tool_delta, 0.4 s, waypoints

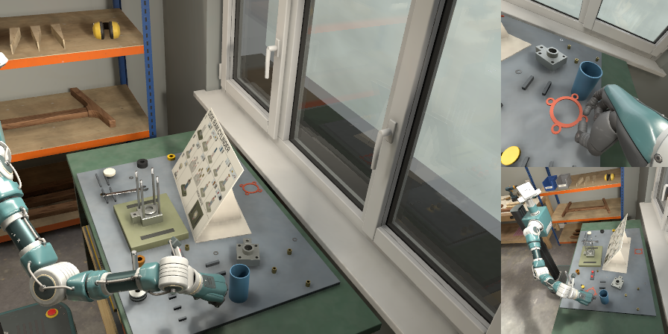R -53 1078 956, -9 96 28, 96 1 28, 4, tips 18 32 107, 18 58 109, 7 45 63, -10 43 56, -22 42 51. Base. Camera 1920, 3 56 83, 100 -6 0

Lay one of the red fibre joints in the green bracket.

R534497415501500497496t499510495i502488493m500500500r500500500l500500500 B500500500
